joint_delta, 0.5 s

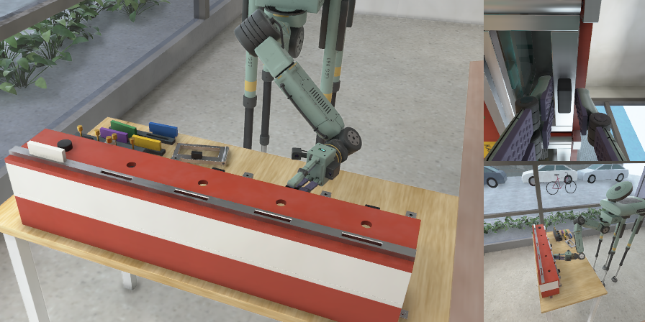R joints 4 116 -131 103 -151 97 -137, 874 191 937, 95 -32 1, -1 0 100, 22. Torso joints 608. Base. Camera 1853 359 1679, -79 -24 -56, -30 95 2

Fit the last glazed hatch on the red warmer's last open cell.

R498505508531512526514512
